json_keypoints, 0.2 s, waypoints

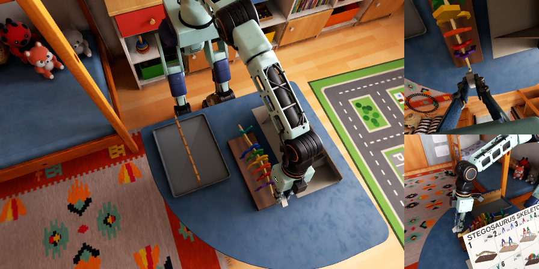R 787 22 149, 26 0 -97, 0 100 1, 17. Base. Camera 824 -275 949, -38 15 -91, 35 94 0
{"arm": {"points": [756.4, 21.0, 264.5, 787.3, 3.0, 148.5, 787.4, 40.2, 148.7]}, "base": [0.0, 0.0, 0.000]}

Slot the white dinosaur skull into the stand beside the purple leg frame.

{"arm": {"points": [760.8, 24.5, 248.2, 792.9, 14.7, 132.5, 792.8, 35.1, 132.6]}}
